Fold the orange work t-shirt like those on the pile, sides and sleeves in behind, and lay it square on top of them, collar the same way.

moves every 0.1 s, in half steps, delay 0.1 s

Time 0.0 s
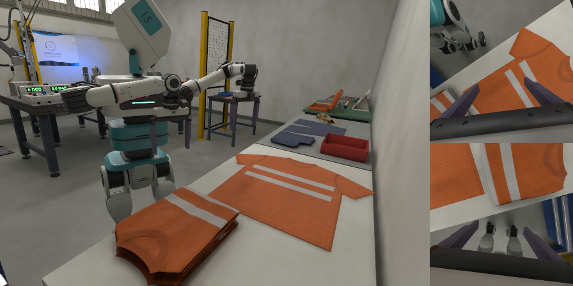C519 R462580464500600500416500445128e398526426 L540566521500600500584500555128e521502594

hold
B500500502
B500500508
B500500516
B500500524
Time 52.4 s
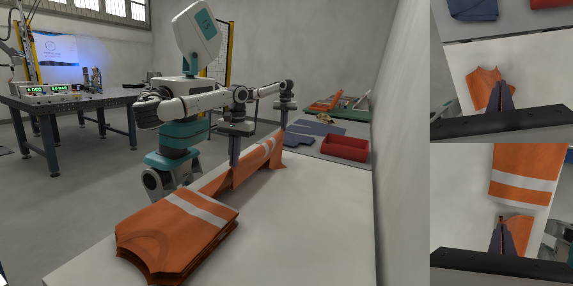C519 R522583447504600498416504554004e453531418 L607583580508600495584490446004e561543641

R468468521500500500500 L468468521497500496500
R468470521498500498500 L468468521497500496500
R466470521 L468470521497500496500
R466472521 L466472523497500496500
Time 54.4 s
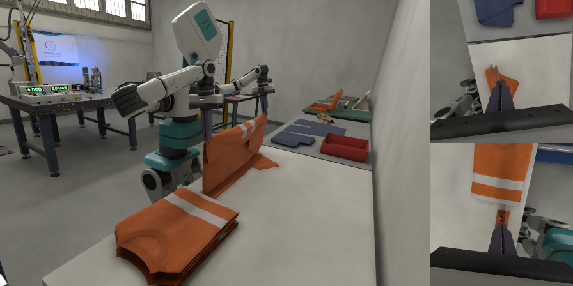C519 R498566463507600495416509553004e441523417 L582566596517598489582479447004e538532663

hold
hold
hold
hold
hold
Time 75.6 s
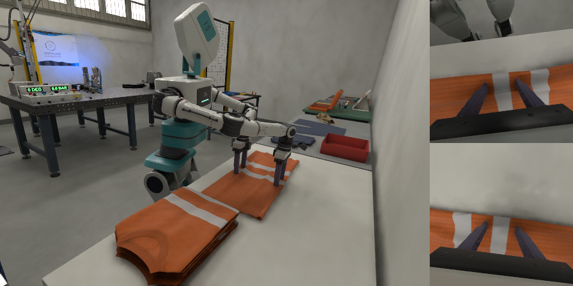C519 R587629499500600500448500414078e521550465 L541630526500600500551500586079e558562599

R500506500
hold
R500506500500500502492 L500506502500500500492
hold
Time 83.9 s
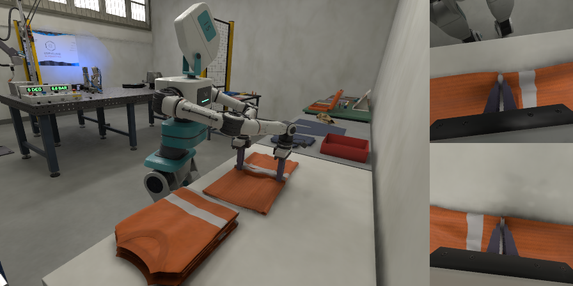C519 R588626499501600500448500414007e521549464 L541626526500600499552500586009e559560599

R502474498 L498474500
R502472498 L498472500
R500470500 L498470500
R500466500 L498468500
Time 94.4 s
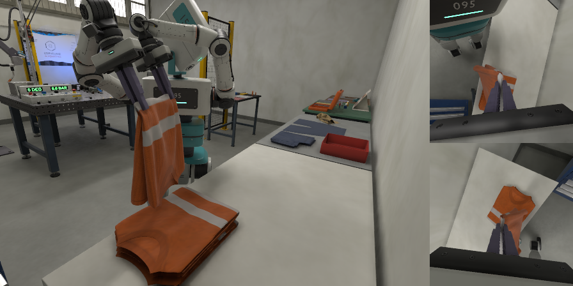C519 R453528409540591493410541516007e387507464 L462528463540591493590459484008e504475495

hold
hold
hold
hold
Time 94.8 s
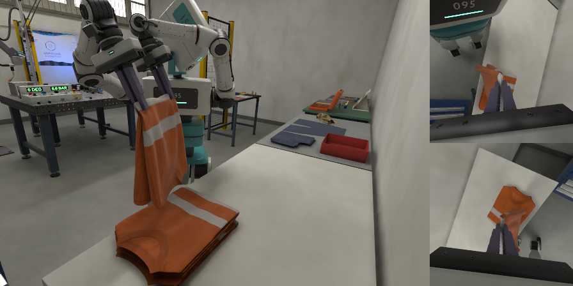C519 R453528409540591493410541516007e387507464 L462528463540591493590459484008e504475495

hold
hold
hold
hold
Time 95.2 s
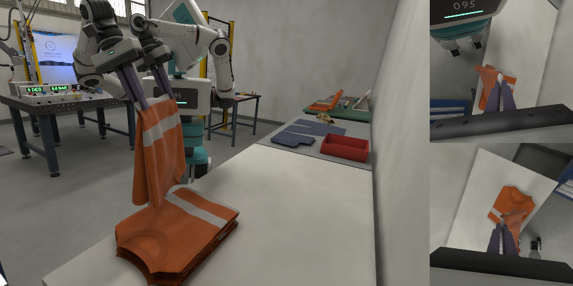C519 R453528409540591493410541516007e387507464 L462528463540591493590459484008e504475495

hold
hold
hold
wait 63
R498498498500502500500 L504498497500504500500
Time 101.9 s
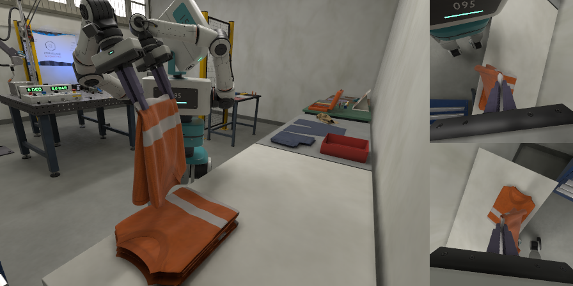C519 R453528409540591493410541516007e387507464 L462528463540591493590459484008e504475495

R493496497500506500500 L505496495500506498500e502492510
R492498493500508498500 L507498492500506498500e499490515
R492498493500508498500 L507500492500508498500e500492512
R490500492500508498500 L508500488500510498500
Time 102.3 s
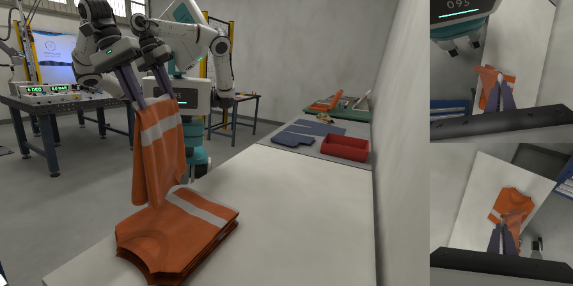C519 R452528408540591491411541520007e386507464 L463528462541591491589458480008e504473498

R490500492500510498500 L509498486500510498500
R490502490500512498500 L509500486499510496500
R487500488500512498500 L511500483499512496500
R487500486500514498500 L512500479499516496500e507496503
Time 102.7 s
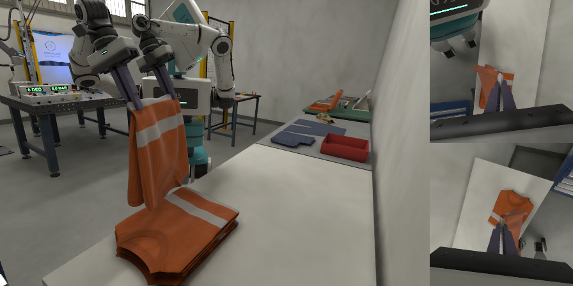C519 R449528406541590487414543527007e383507464 L465528458542590487586456473008e506473497

R487500486500516498500 L514500477499516496500e506492507
R485500487500518498500 L515500474497516496500e506492511
R483500485500520498500 L515500472497518496500e509494506
R481500486499520496500 L516500470497520495500e514498499
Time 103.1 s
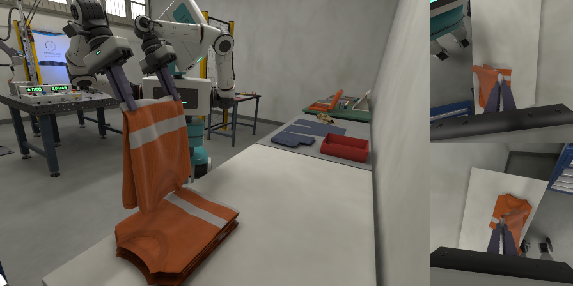C519 R446528402540590481419544538007e380508465 L468528453542588480580453463008e507472499

R481502486499522496500 L518502468497522495500e515500495
R480502484499524496500 L517502464497524495500e519502494
R481500486497524496500 L518502459497524495500e519502494
R481500486497524496500 L518500459497524495500
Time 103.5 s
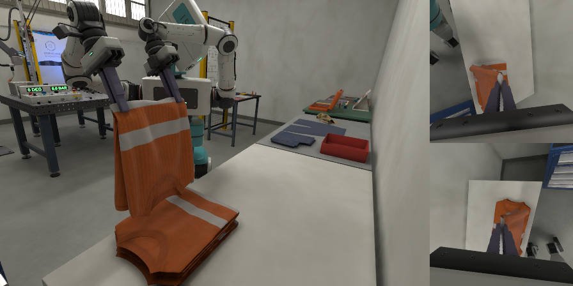C519 R442528399538588473428547551007e375509466 L472528444542586471571449451008e512472497

R481500486499524496500 L518500459495524495500
R483500487499524496500 L516500458495524495500
R481500488498524498500 L516500458495524495500
R481500490498524498500 L515500456495524495500
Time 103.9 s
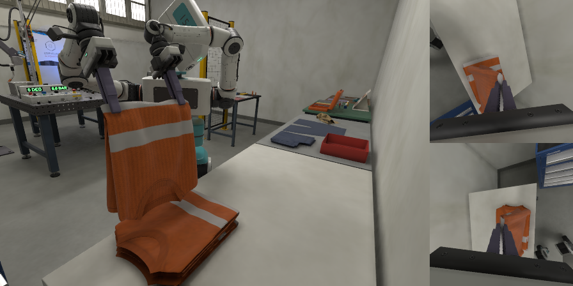C519 R437528396535587465439549562007e371510467 L476528435539584461559445441008e517473496

R483500489497524496500 L515500456495524495500
R486502491497524496500 L515502454495524495500e524504497
R486502491498524498500 L513502454495526495500
R488500490498524498500 L511500455493526497500e532514487
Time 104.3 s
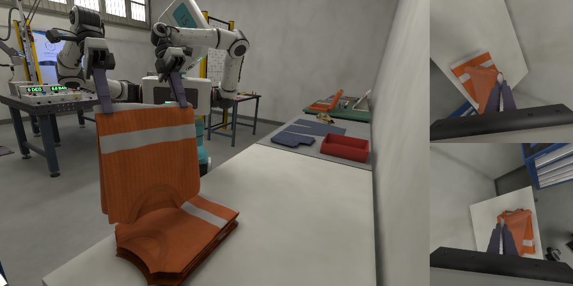C519 R434529394529586457452552571007e368510468 L479529425533581451545441433008e523475494

R488500492496524499500 L511500453493524497500
R488502492496524499500 L511500453493524497500
R486500493497526496500 L509500453493524497500
R489500494498526498500 L508500451493524497500
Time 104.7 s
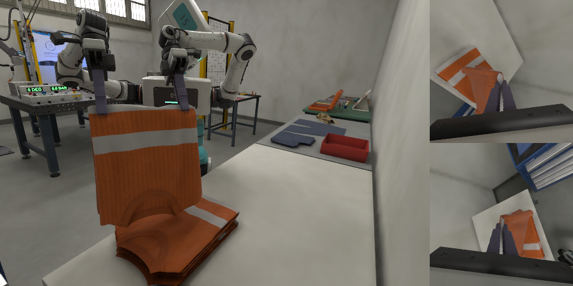C519 R431529392522584450467554577007e367509468 L482529414525578442531437429008e530479492

R492500493498524498500 L508502449493524497500
R495500495496524499500 L506500450493524497500
R493502495496524499500 L504500452493524497500
R493502495496524499500 L504500452494524499500e523514495
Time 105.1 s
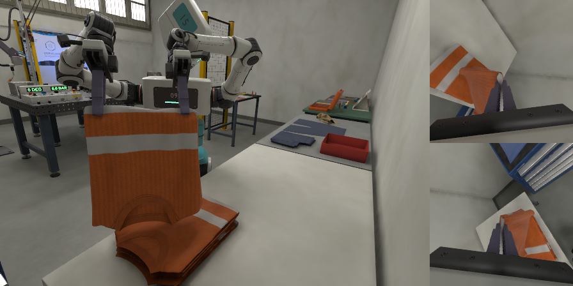C519 R430529391512582445482557580007e368508468 L483529403515574435516433427008e536483489

R495500495496524499500 L504500450492524500500
R497500495498524500500 L502500451492524500500
R497502495498524500500 L502502449494526499500
R499502494496524499500 L500500449494526499500
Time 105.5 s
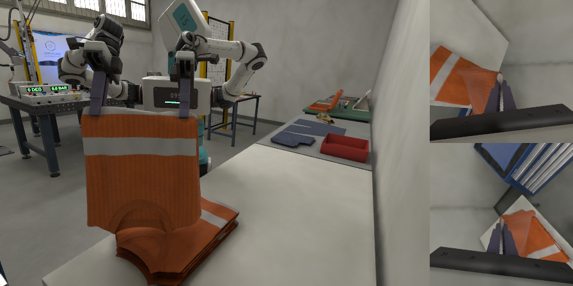C519 R429530389502581441497559581007e371506468 L484530392502571430502430429008e540488487

R499500496496524499500 L498500449492524500500
R502500498496524501500 L498500449492524500500
R501500496496526501500 L498502449492524502500
R503502493496524501500 L496500450492524502500e507526486
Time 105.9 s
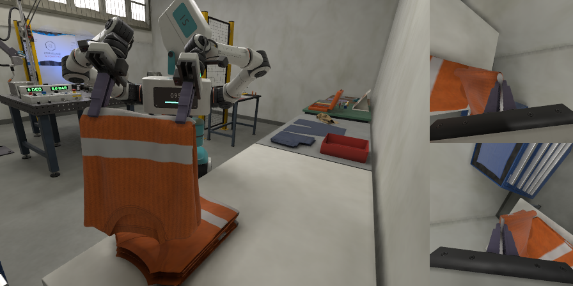C519 R429530388491579439512561578007e376505467 L483530381489567427490426433008e543494483

R503502495496524501500 L494500452492524502500e503526485
R503502495496524501500 L493500455492524502500e500528482
R505500495496522501500 L495500454494522501500
R507500494496520501500 L493500457494520501500
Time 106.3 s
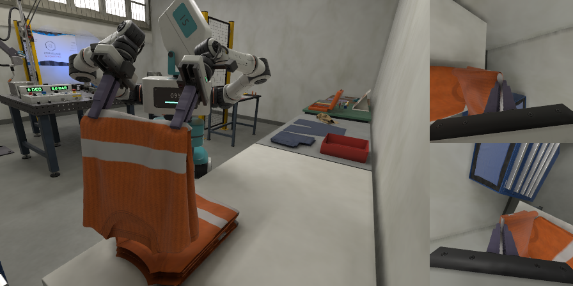C519 R430530387479577440525564573007e384503466 L482530370475564427479423439008e543500479

R505500495496520501500 L492500461492520502500
R505500497498518500500 L493500465494518501500
R505500497498516500500 L493500469495516503500
R505500497496514501500 L492500471495514503500
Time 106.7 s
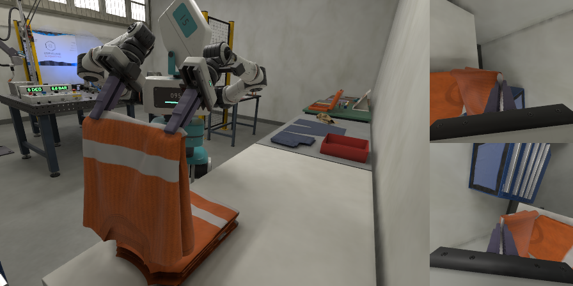C519 R431530386471576442534565568007e391503465 L481530362464561429473421446008e539507474

R505500497496514501500 L493500475496514501500
R505500497498512500500 L495498477496512501500
R505500497498510500500 L496500478496510501500
R504500497498508500500 L494500483496508501500
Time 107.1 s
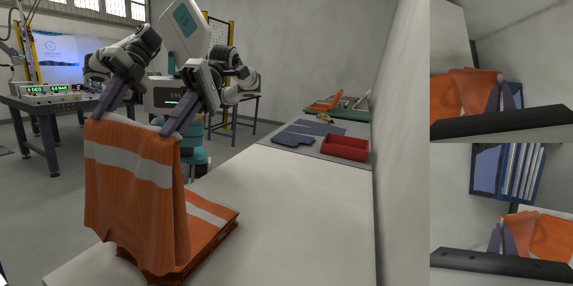C519 R432530385465575443540566563007e397503465 L479531357457559431469419450008e533512471

R502500498498508500500 L495500487496506501500
R502500498500506500500 L498498488496506501500
R504500497500504500500 L498500490498504500500
R502500500 L497500495500502500500
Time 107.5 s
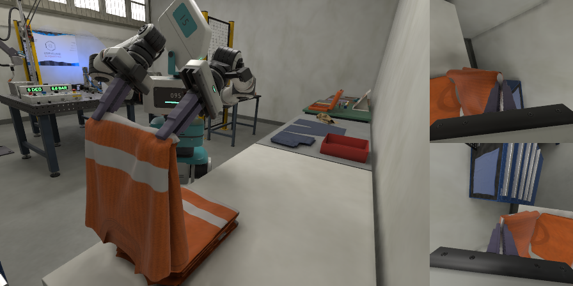C519 R433531385463575445542567562007e401503465 L479531354454557432467418453008e529513469

R500500500498502500500
hold
hold
hold
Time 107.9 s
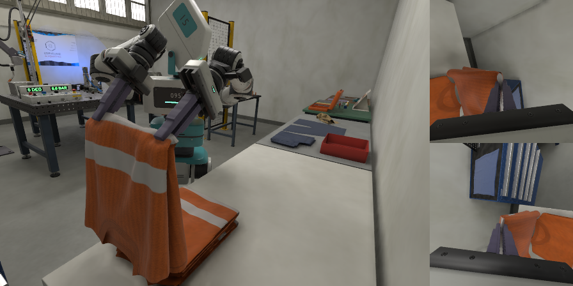C519 R433531385462574445542567561007e401503465 L478531354454557433467418453008e528513469

hold
hold
hold
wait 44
R500502502 L500504502
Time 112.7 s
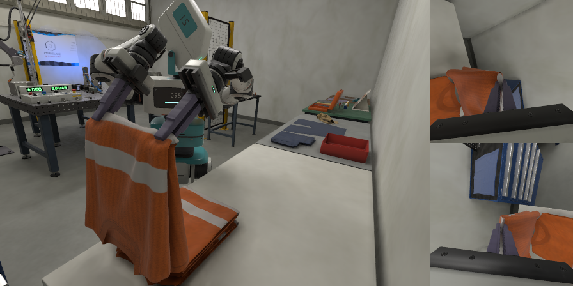C519 R433531385462574445542567561007e401503465 L478531354454557433467418453008e528513469

R500508502 L500508502
R500514500 L502514500
R500516500 L500516500
R500520502502500500500 L500520502
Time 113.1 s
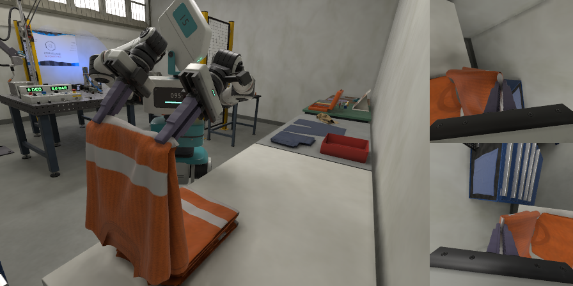C519 R433533385462574445542567561007e400504465 L478533354454557432467418453008e530515469

R501524504 L501522504500502500500
R501526506 L501526506
R501526506 L503526505
R504526507 L504526507e523500503
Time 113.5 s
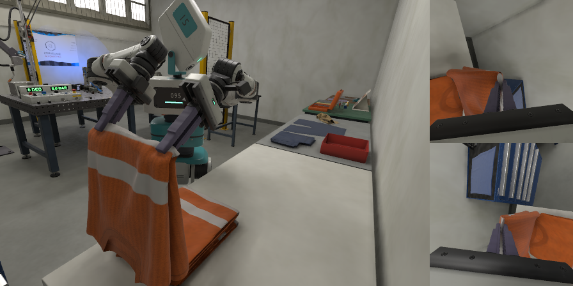C519 R433539386462575445542567561007e398506464 L479539355453558433467418453008e534518470

R506526509502502498500 L506526509502500498500e519500504
R509524514 L509524514504500497500
R512522520504500497500 L512524520504500497500
R518520527 L518522527504500497500
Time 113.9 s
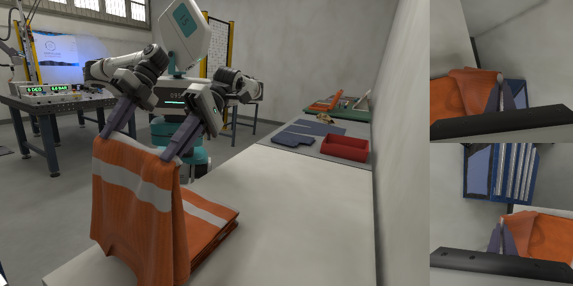C519 R435544389463576446543565562007e397508463 L481545358454560434466420451008e540518471

R521518532504500497500 L523518532504500497500
R523518534e504496501 L523516534504502497500
R524516536504502497500e505486505 L524516536505502497500
R526516535504502497500e508478509 L524518536505500497500
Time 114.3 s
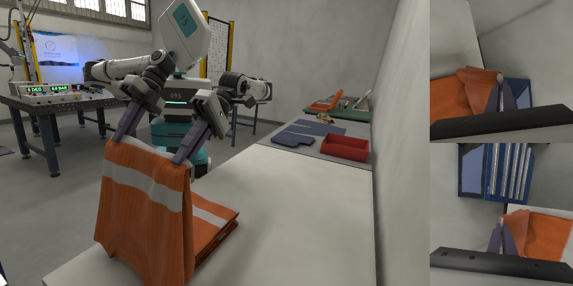C519 R440549396464577448544563564007e397508463 L486549365455563436464422449008e550518475

R526518535504500497500e508482507 L523518534504500497500
R523520534504500497500e507492503 L523520532504502497500
R521522530504500497500e507492503 L521522530504502497500
R520522527504500497500e509486506 L518524529505500497500
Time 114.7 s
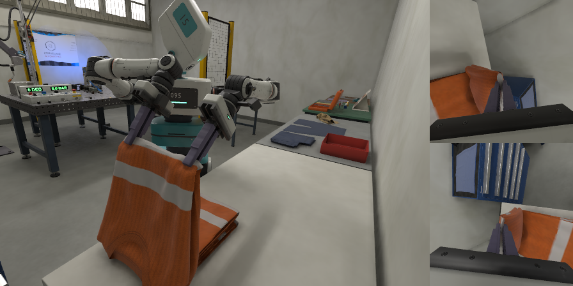C519 R445553403465579450545561565007e398505464 L491553373456565438462424447008e558518479

R518524527504502497500 L518522527505500497500
R518524529504502497500 L520522527504500497500
R520526528504500497500 L518526527504500497500
R520526527504500497500 L518528527504502497500
